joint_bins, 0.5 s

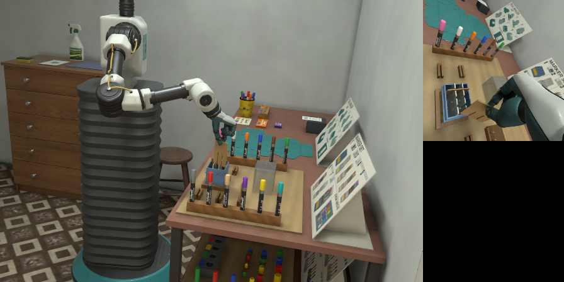R joints 1 58 112 74 -64 -22, 436 -365 216, 4 3 -100, 77 63 5, 0, tips 15 40 124, 17 54 126, 7 44 69, -10 41 61, -22 40 55. Torso joints 455. Base. Camera 411 -1879 731, -1 95 -32, 100 3 7

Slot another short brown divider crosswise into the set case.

160 99 112 152 68 57 0 128 128 128 128 128 128 128 128 128 128 128 128 128 128 128 128 128 128 128
